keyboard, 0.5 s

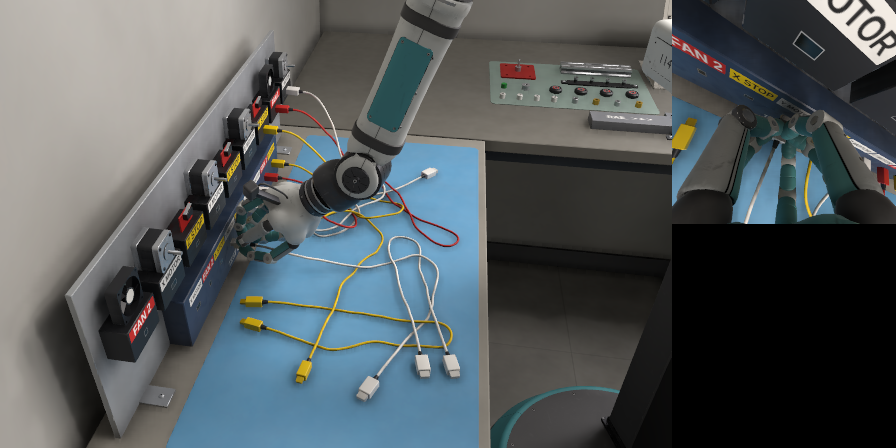R -156 633 829, -76 63 18, 42 26 87, 8, tips 0 -12 140, 6 -2 138, 7 8 140, -3 14 143, -13 -12 143. Camera 688, -1 59 81, 100 1 0

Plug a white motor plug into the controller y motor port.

> a8 w1 z18 thumb 0 15 -14 index -17 5 -21 middle -11 -14 -23 ring 14 -12 -26 little 16 6 -26
